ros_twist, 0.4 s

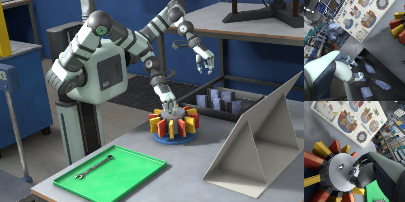R 459 -34 101, 1 0 -100, 88 -47 1, 5, tips 14 27 90, 15 51 91, 5 38 53, -8 36 46. L 447 247 180, 0 1 -100, -100 4 0, 14, tips 13 -21 104, 13 -57 105, 5 -37 63, -8 -28 56. Base. Camera 1416 -1276 784, -60 71 -37, 79 61 -9

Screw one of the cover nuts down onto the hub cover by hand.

right_twist: {linear: {x: 0.003, y: -0.004, z: -0.003}, angular: {x: -0.02, y: 0.00, z: 2.12}}
right_gripper: {position: 0.013}
right_thumb: {thumb_x: -0.001, thumb_y: -0.014, thumb_z: 0.003}
right_index: {index_x: -0.001, index_y: 0.008, index_z: 0.000}
right_middle: {middle_x: 0.000, middle_y: 0.000, middle_z: 0.000}
right_ring: {ring_x: 0.000, ring_y: 0.000, ring_z: 0.000}
left_twist: {linear: {x: 0.000, y: -0.001, z: 0.000}, angular: {x: 0.00, y: 0.00, z: 0.00}}
left_gripper: {position: 0.014}
left_thumb: {thumb_x: 0.000, thumb_y: 0.000, thumb_z: 0.000}
left_index: {index_x: 0.000, index_y: 0.000, index_z: 0.000}
left_middle: {middle_x: 0.000, middle_y: 0.000, middle_z: 0.000}
left_ring: {ring_x: 0.000, ring_y: 0.000, ring_z: 0.000}
cmd_vel: {linear: {x: 0.000, y: 0.000}, angular: {z: 0.000}}
